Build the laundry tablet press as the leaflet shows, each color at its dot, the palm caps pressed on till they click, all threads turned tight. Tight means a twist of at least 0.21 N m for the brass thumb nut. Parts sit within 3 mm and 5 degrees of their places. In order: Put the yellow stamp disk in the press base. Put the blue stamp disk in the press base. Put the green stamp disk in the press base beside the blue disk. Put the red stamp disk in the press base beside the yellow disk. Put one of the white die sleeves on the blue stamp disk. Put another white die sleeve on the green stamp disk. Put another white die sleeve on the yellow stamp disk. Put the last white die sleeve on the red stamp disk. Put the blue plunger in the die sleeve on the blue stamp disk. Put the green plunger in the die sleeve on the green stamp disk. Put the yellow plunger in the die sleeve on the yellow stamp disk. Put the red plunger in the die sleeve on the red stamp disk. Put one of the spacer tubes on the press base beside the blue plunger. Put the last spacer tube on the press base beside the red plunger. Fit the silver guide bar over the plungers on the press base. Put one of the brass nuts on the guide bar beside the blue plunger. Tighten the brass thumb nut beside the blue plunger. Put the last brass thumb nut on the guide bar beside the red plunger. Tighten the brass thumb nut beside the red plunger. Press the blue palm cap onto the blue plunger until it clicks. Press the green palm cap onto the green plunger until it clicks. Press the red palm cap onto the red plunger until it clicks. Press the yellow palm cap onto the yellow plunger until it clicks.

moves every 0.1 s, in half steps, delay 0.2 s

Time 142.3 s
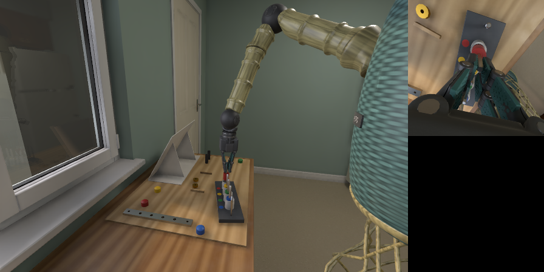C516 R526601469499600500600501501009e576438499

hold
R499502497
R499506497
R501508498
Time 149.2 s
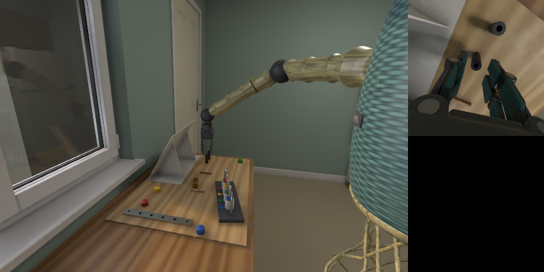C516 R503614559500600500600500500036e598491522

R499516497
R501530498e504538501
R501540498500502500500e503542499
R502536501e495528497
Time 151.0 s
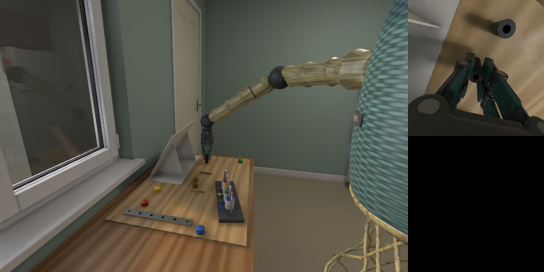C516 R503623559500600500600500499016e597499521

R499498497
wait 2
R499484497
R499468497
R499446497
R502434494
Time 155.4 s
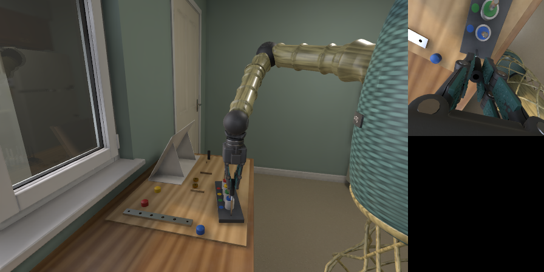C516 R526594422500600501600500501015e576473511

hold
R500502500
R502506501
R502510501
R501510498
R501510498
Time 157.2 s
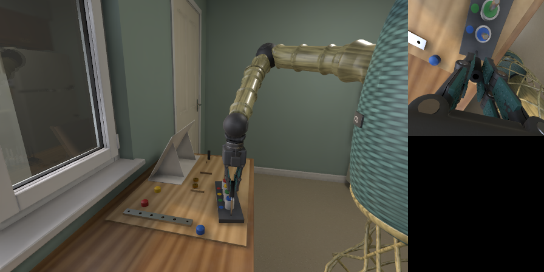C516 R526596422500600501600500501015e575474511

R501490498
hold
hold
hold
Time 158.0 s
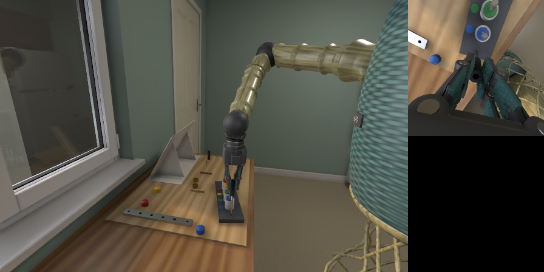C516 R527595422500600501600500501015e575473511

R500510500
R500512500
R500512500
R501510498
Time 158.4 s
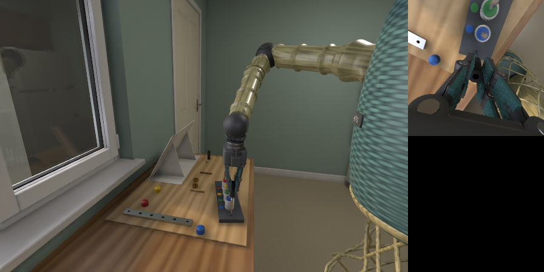C516 R527597422500600501600500501015e575474511

R499510497500490500500
R499510497500476500500
R498510499500466500500
R500508500500464500500e493498495
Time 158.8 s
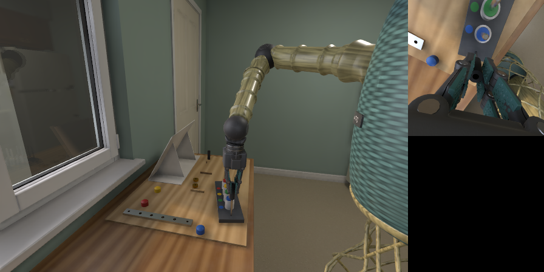C516 R527600422500600501600500506015e573475510

R500508500
R500506500500510500500
R500506500500530500500
R500506500500536500500
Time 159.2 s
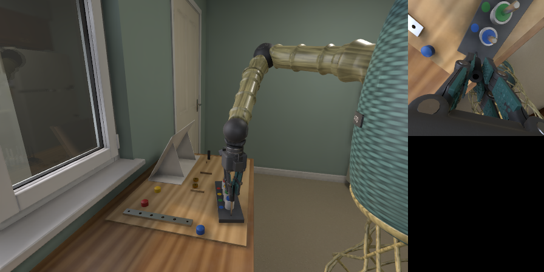C516 R527602422500600501598500521015e572475510

R500504500500528500500e509514508
R500502500500514500500
hold
hold
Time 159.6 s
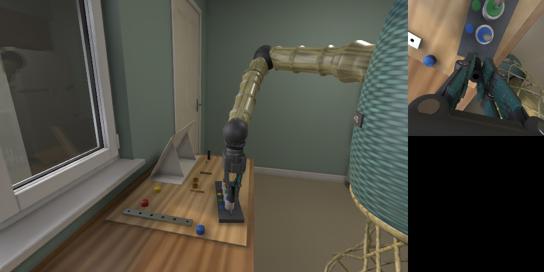C516 R527602422500600500600500502015e573478511

R501498498502500501500
hold
hold
R500510500
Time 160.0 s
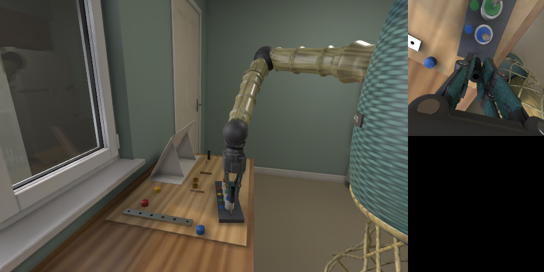C516 R527602422499600501600501502015e573478510

R500520500
R500534500
R500546500e489534498
R500554500e488540496
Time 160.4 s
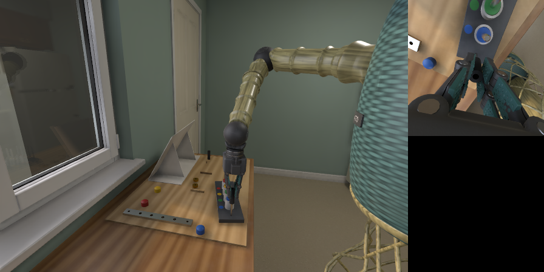C516 R527605422499600501600501502015e572480510

R500552500e487540494
R500540500
R500524500500500500519
R500512500
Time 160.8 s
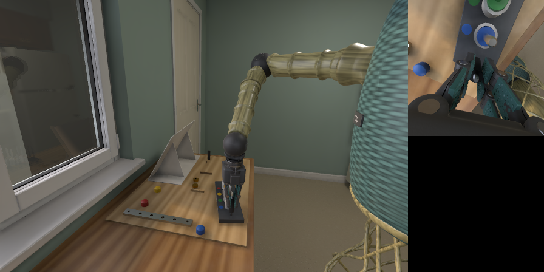C516 R527616422500600501600500501015e569488509

hold
hold
R500496500
R500484500
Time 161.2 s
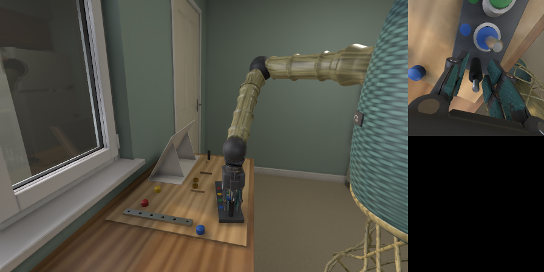C516 R527619422500600501600500501034e568489509

R499466502
R498438506e522460510
R496414512e538444519
R495402528e555432526
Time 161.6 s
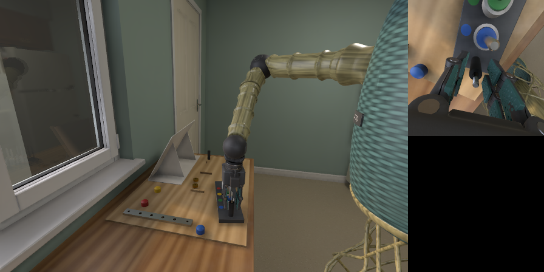C516 R527614423500600501600500501035e571483510

R495406550e568428528
R488430577e581448531
R486460597e587474533
R486490609498502499500
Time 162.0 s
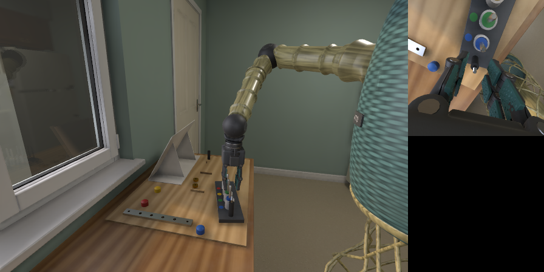C516 R526594431499600501600501501035e585470515

R486508612
R485516613e563510522
R483518612e555514519
R484518611e546514515
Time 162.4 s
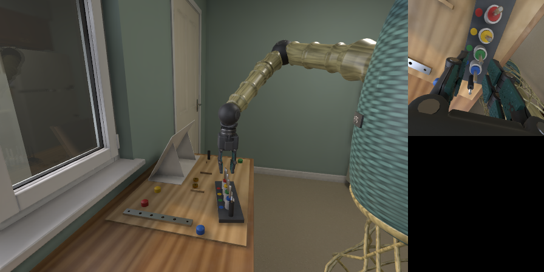C516 R522593458500600500600500501035e602470521

R486516612e543512512
R486516612e535514509
R486516612e529516508
R484516611e523512506
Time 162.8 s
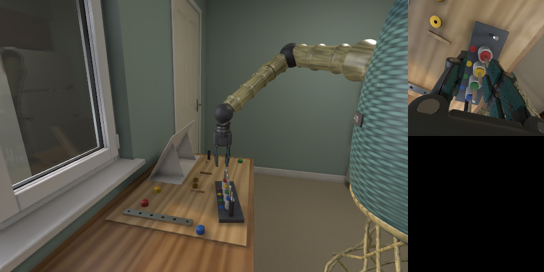C516 R520596479500600500600500501035e611473524

R484518611e518514505
R485518613e514516505
R486516612e503514502
R484516611e499518502
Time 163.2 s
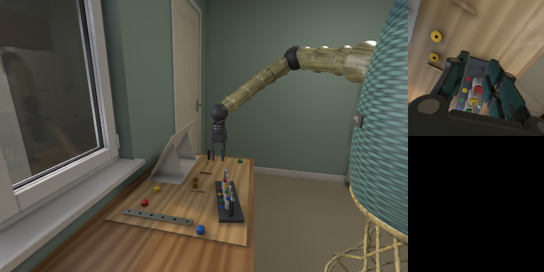C516 R516600503500600499600500501035e615477525

R486516609e494520501
R486516612500502500500e490522500
R483516612e480520498
R483516612e475526497
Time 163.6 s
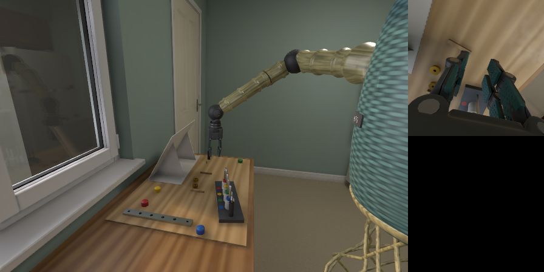C516 R514603528500600499600500501035e614481526

R484516611503500499500e472526495
R484516611e463534494
R486518609e462536491
R486522605
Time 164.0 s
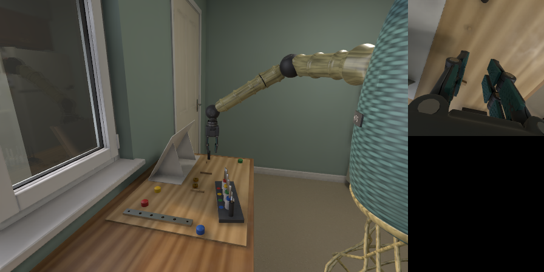C516 R510607552501600499600499500035e608487525

R485522592
R488524563
R493522534
R498512511
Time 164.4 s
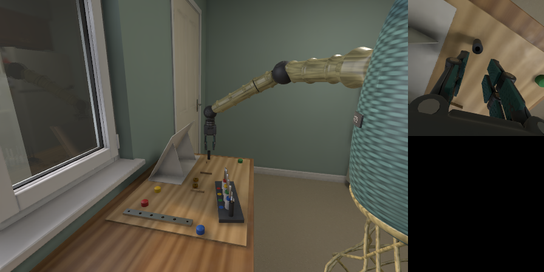C516 R508612574501600498600499500035e598496522

hold
hold
hold
hold
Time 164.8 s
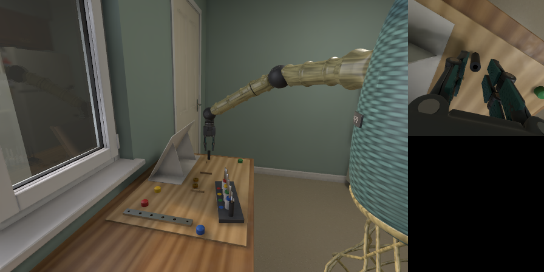C516 R508614577501600499600499500035e597498521

hold
hold
R499498497
hold
R499498497
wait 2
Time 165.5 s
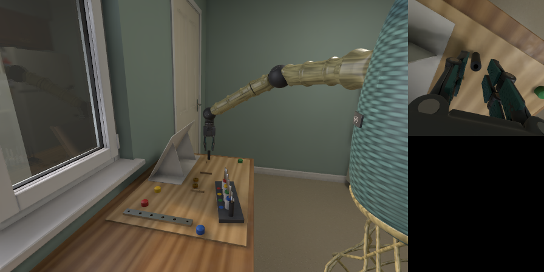C516 R507614576501600499600499500035e597497521

R501506498
R501516498
R499530497
R499538497502500501500
R499534497
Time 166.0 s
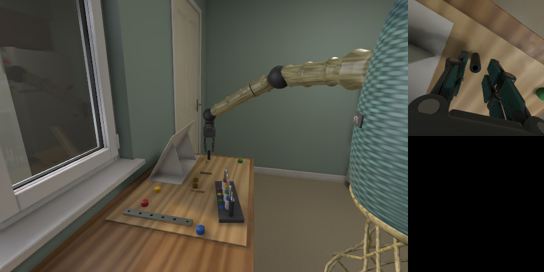C516 R507619576501600499600499500035e595500521

R499522497e497520498
R499508497
hold
hold
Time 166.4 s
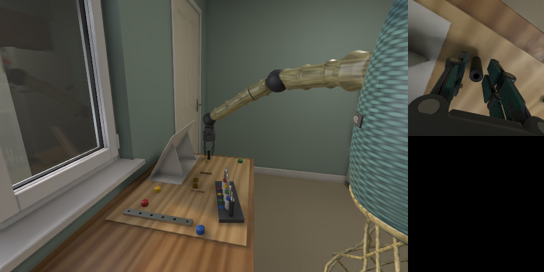C516 R507624576500600500600500500035e594504520

R501498498500500500465
hold
hold
R498498499
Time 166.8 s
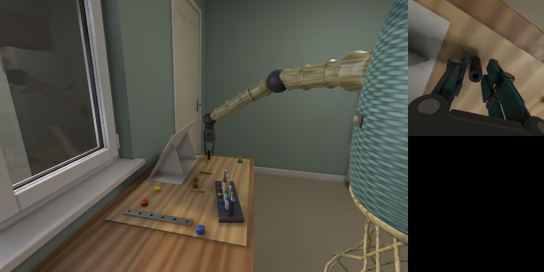C516 R508624576500600500600500500016e594504520

hold
hold
hold
R501484498
R501466498
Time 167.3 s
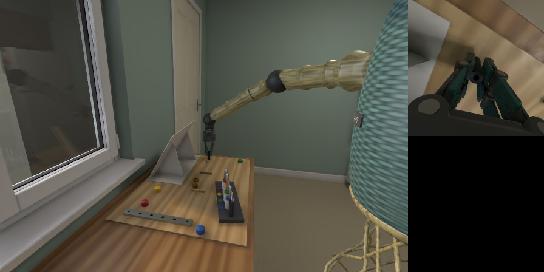C516 R507624576500600500600500500015e594504520

R499446497
R500436493
R503446475
R511464452e540462513
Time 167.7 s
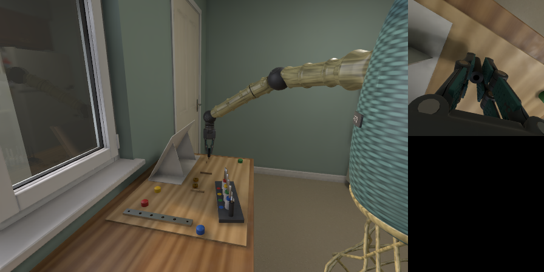C516 R507614576500600500600500500015e598497522

R516472424498496499500e551464514
R521472403498492499500
R521472388498490499500
R522474387498488499500
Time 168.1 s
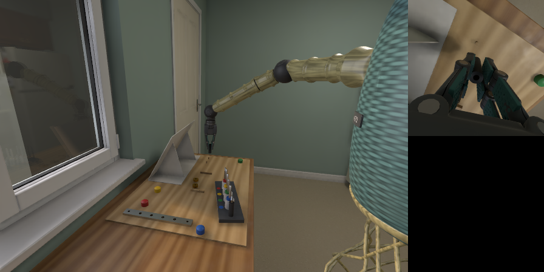C516 R510608564500600500600500502015e608488525

R522474387498488499500e544470506
R523476389498488499500e540482506
R524476388498488499500
R524476388498488499500
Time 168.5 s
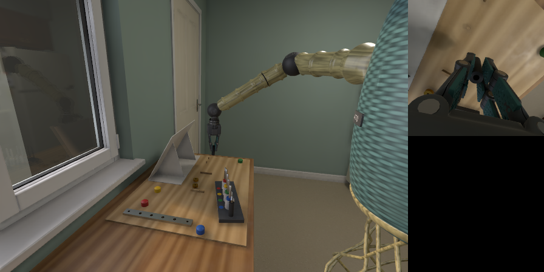C516 R515602540500600501599500510015e617481526

R524478388497488498500
R522478387497488498500e514488500
R521478388498488499500e510490500
R523482389498488499500e501488498
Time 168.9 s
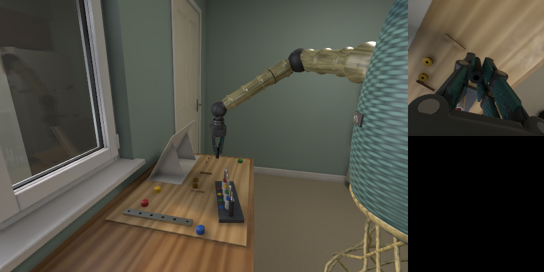C516 R520597517501600500598499519015e622476526

R522484394498492499500e498490499
R521490403498494499500e489494498
R514498430e485496497
R507506458e487500498
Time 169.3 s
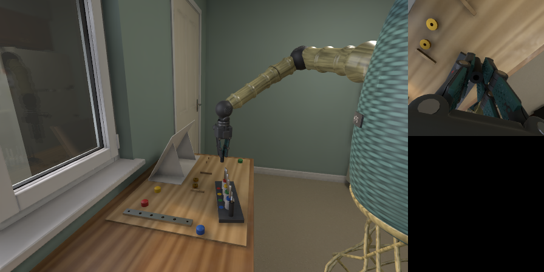C516 R525594494501600500597499526015e622474526

R502506482e491504499
R502502494e500502500
hold
hold
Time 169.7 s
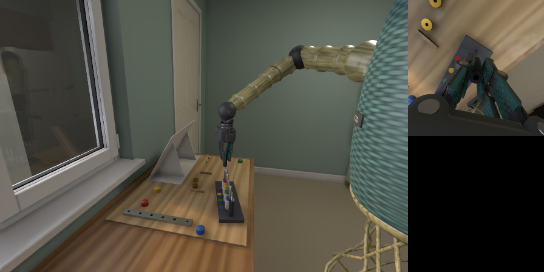C516 R526595486501600500596499527015e621474526

hold
R501502498501500498500
R503506499
R501510498
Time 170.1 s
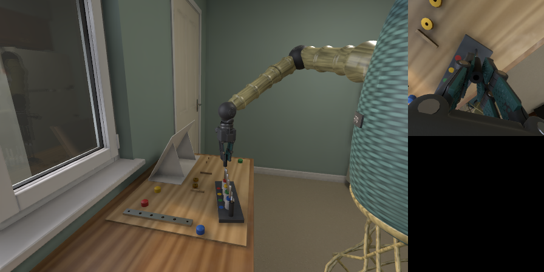C516 R526595486501600500596499527015e620474526

R501510498
R501510498
R500510500
R500510500
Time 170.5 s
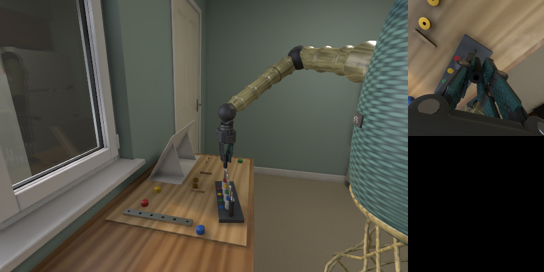C516 R527597486502600500596498527015e619475526

R498510499500496500500
R499510497500484500500
R499510497500472500500
R500510500502464501500e497506501
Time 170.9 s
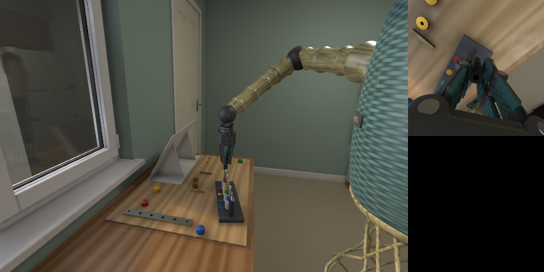C516 R526600486502600500595498532015e618475526

R500508500502468501500
R501506498500494500500
R499506497500522500500
R498506499500534500500
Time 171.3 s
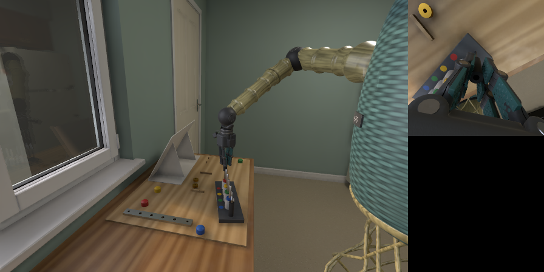C516 R526601486501600501587498550015e617476526

R500504500500534500500
R501502498500522500500e506508502
hold
hold
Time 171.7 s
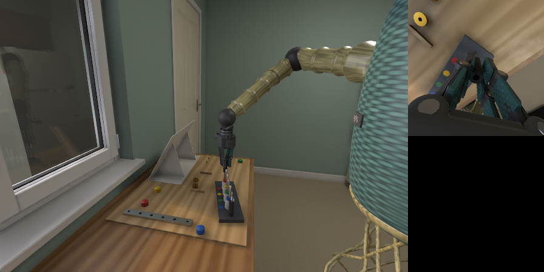C516 R526603486501600500596499528015e617477526

hold
R500508500
R500518500
R500534500
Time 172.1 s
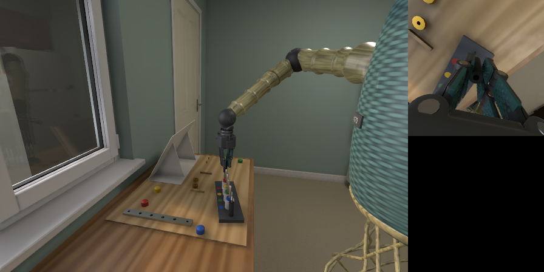C516 R527603486501600500596498527015e617477526

R499546497
R501552498
R500550500e480528498
R500538500
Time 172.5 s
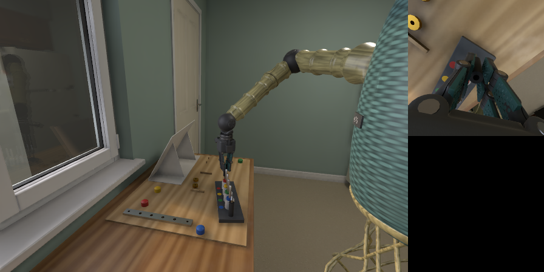C516 R526611486501600500596498528015e612480525

R500524500500500500519
R500510500
hold
hold
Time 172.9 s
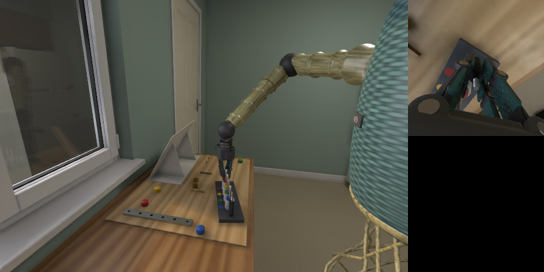C516 R526619486502600500596498528022e609484525

R501496498
R501486498
R499470497
R498440499
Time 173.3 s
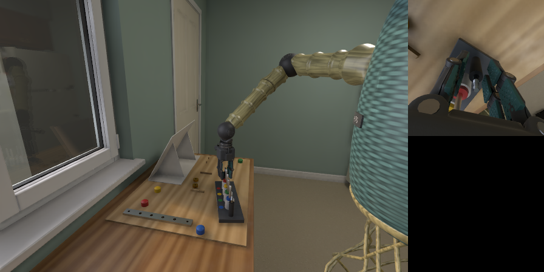C516 R527618486502600500596498528035e610483525

R498418499500498500500e540466506
R499414497500492500500e543470505
R496428495500488500500
R478456480500484500500
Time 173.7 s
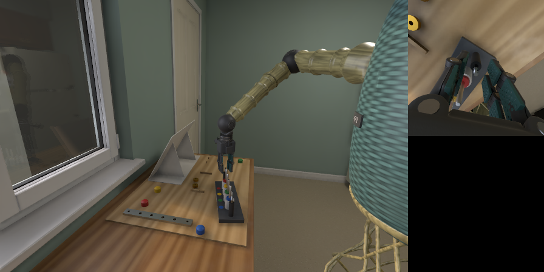C516 R526605486501600500596499529035e617477526

R456480462500480500500
R434500445498474499500e412494480
R422508434498470499500e396500475
R419514427500466500500e391502468
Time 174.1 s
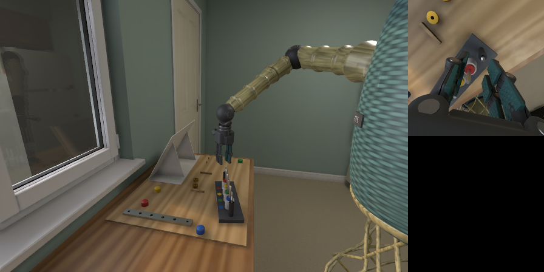C516 R520597481501600500591499541035e608473523

R419516427502466501500e394504463
R419518427499466502500e395514459
R416518428499466502513e401512456
R418520429499466502500e404516453
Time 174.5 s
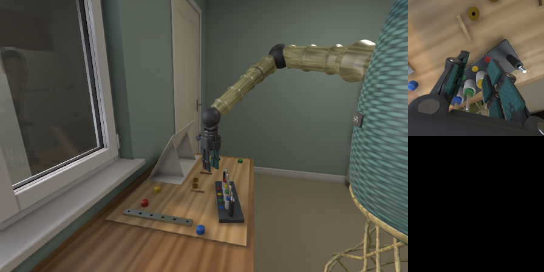C516 R500600464502600500576499565035e584475516

R419520427499466502500e407520448
R418518432501466503500e414522448
R420524430501466503500e417530445
R420524430499466502500e422532444
